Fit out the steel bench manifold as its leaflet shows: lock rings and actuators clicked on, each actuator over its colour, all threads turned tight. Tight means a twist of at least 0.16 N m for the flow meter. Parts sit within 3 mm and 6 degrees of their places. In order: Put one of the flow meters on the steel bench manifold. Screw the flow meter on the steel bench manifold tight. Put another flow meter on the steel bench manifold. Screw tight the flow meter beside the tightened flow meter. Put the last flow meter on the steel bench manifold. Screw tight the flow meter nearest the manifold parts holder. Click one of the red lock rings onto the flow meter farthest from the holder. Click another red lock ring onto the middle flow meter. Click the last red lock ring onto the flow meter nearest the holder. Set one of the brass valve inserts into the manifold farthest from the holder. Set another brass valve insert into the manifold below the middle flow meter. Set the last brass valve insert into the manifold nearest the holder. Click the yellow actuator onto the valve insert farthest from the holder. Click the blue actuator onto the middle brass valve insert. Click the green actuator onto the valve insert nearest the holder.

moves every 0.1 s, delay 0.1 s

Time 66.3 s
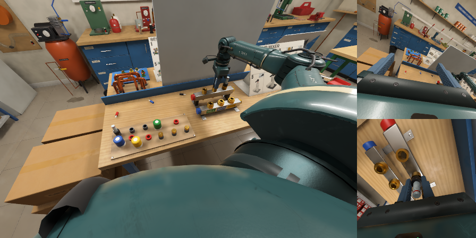C550 R555604400500600500515500599025e587544332 L406504283484524596594475522110e375552215 E465550

R500502501500556501500
R500501501499555500500e499498500
R500501501500555500500
R500501501500555500500
R500501501500555500500
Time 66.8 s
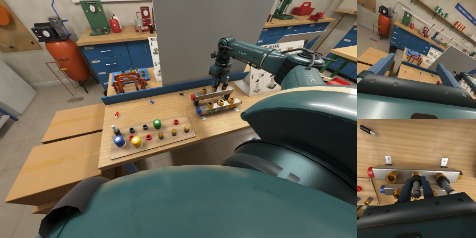C550 R555604400501600500593499536025e587544332 L406505283484524596594475522110e375552215 E465550

R500501501500555500500
R501501501500554501500
R501501500500555500500
R501501500500555500500
R501501500500555500500e501497499
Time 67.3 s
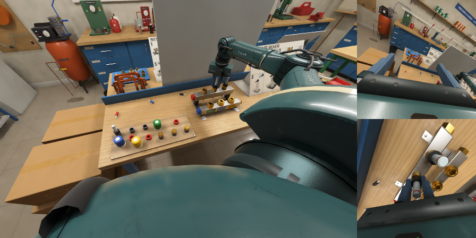C550 R555604400501600499578499437025e587545332 L406505283484524596594475522110e375552215 E465550

R501501500500555500500
R501501500500555500500
R501501500500554500500
R501501500500549500500
R500501500500542500500
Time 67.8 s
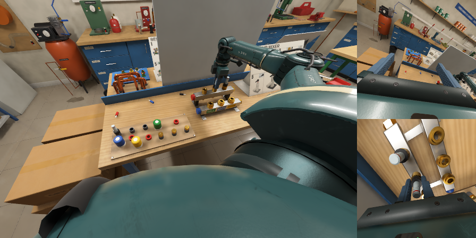C550 R556604400501600499489499401025e587544332 L406504283484524596594475522110e375552215 E465550

R500501500500531500500
R500501500500519500510
R500501500500504500500
R500500500500489500500
R499500500500474500500
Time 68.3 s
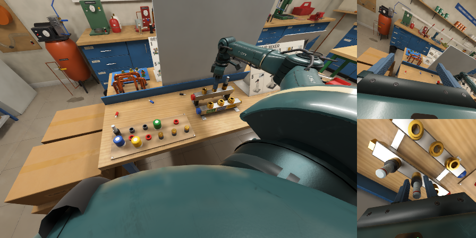C550 R556604400501600499466499406035e587544332 L406504283484524596594475522110e375552215 E465550

R499500500500462500500
R499500500500454500500
R500500500500448500500
R500500500500446500500
R500500500500445500500
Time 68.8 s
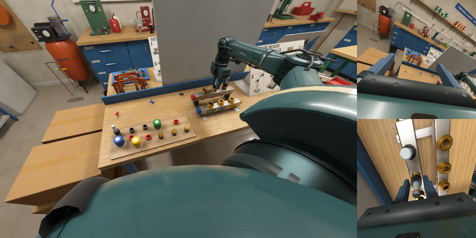C550 R555604400501600499551499414035e587545332 L406504283484524596594475522110e375552215 E465550

R500500500500445500500e501495500
R500500501500445500500
R500499501500445501500
R500500500500446501500
R500500500500445500500
